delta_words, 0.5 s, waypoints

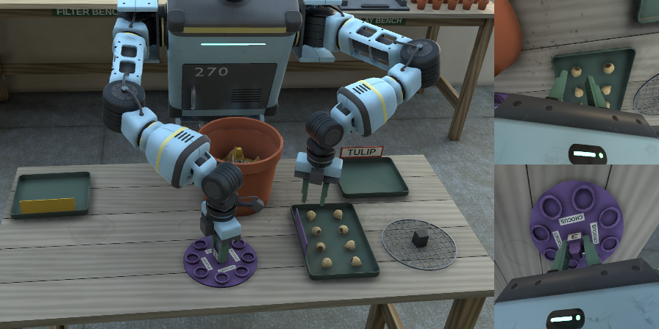R -11 992 1045, 0 100 1, 46 1 -89, 26. L 222 955 1217, -1 100 0, 98 1 -22, 35. Base. Camera 1780, 3 58 82, 100 -5 0

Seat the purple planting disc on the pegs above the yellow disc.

R up 19 tipaway 0 close 10 L right 0 B500500500
